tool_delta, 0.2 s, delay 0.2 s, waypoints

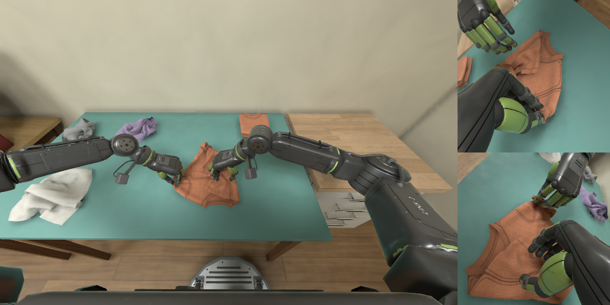R -17 488 312, 0 100 0, -99 0 14, 37, tips 15 21 124, 21 72 126, 4 73 126, -13 73 122, -27 76 109. L -205 516 310, -1 100 0, -100 -1 -9, 0, tips 14 -36 125, 21 -51 126, 4 -49 126, -13 -47 122, -27 -49 109. Base. Head 0 48. Camera 1370, 0 74 67, 100 0 0

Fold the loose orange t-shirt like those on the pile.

R507538517499500506501t500500500i500499500m500500500r500499500l500500500 L500501500501501500500t502478492i499512495m500506496r500500500l500500500 B501500500 E501500
